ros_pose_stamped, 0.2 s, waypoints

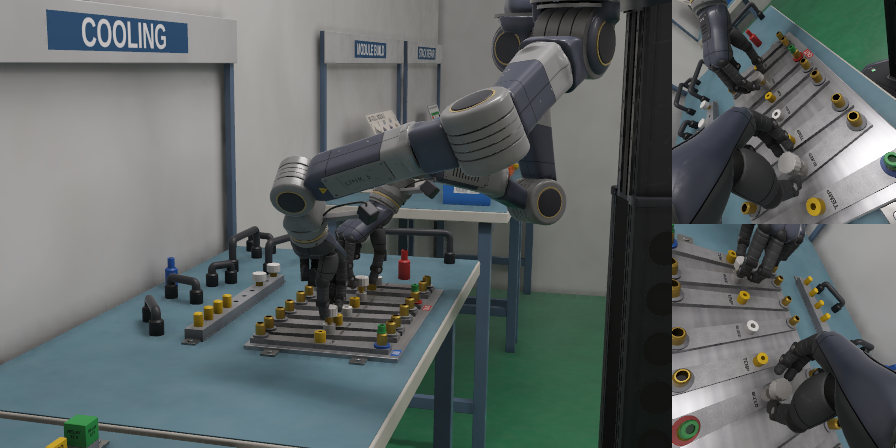R 396 -4 56, 0 -1 -100, 84 55 0, 31, tips 15 24 124, 24 69 126, 6 70 126, -10 41 64, -21 39 58. L 445 198 58, 1 1 -100, 25 97 1, 31, tips 15 -24 124, 24 -69 125, 6 -70 125, -10 -41 63, -22 -40 58. Base. Camera 379 1584 440, 4 -98 -18, -100 -4 0
right_pose: {position: {x: 0.3957, y: -0.0042, z: 0.0562}, orientation: {x: 0.475, y: 0.880, z: -0.002, w: 0.003}}
right_gripper: {position: 0.0306}
right_thumb: {thumb_x: 0.0147, thumb_y: 0.0240, thumb_z: 0.1243}
right_index: {index_x: 0.0238, index_y: 0.0694, index_z: 0.1255}
right_middle: {middle_x: 0.0063, middle_y: 0.0698, middle_z: 0.1256}
right_ring: {ring_x: -0.0098, ring_y: 0.0410, ring_z: 0.0639}
right_little: {little_x: -0.0212, little_y: 0.0392, little_z: 0.0579}
left_pose: {position: {x: 0.4452, y: 0.1978, z: 0.0585}, orientation: {x: 0.127, y: 0.992, z: 0.004, w: 0.002}}
left_gripper: {position: 0.0309}
left_thumb: {thumb_x: 0.0151, thumb_y: -0.0236, thumb_z: 0.1243}
left_index: {index_x: 0.0238, index_y: -0.0693, index_z: 0.1253}
left_middle: {middle_x: 0.0060, middle_y: -0.0697, middle_z: 0.1253}
left_ring: {ring_x: -0.0100, ring_y: -0.0405, ring_z: 0.0629}
left_little: {little_x: -0.0217, little_y: -0.0396, little_z: 0.0576}
base: {forward: 0.0000, left: 0.0000, turn_left: 0.000}

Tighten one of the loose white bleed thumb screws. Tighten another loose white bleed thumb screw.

right_pose: {position: {x: 0.3955, y: -0.0048, z: 0.0553}, orientation: {x: 0.278, y: 0.961, z: 0.000, w: -0.003}}
right_gripper: {position: 0.0305}
right_thumb: {thumb_x: 0.0143, thumb_y: 0.0236, thumb_z: 0.1243}
right_index: {index_x: 0.0237, index_y: 0.0691, index_z: 0.1255}
right_middle: {middle_x: 0.0063, middle_y: 0.0694, middle_z: 0.1257}
right_ring: {ring_x: -0.0099, ring_y: 0.0405, ring_z: 0.0637}
right_little: {little_x: -0.0212, little_y: 0.0392, little_z: 0.0588}
left_pose: {position: {x: 0.4447, y: 0.1979, z: 0.0588}, orientation: {x: -0.086, y: 0.996, z: 0.000, w: 0.002}}
left_gripper: {position: 0.0310}
left_thumb: {thumb_x: 0.0150, thumb_y: -0.0236, thumb_z: 0.1243}
left_index: {index_x: 0.0237, index_y: -0.0693, index_z: 0.1253}
left_middle: {middle_x: 0.0060, middle_y: -0.0689, middle_z: 0.1252}
left_ring: {ring_x: -0.0100, ring_y: -0.0405, ring_z: 0.0641}
left_little: {little_x: -0.0213, little_y: -0.0393, little_z: 0.0585}
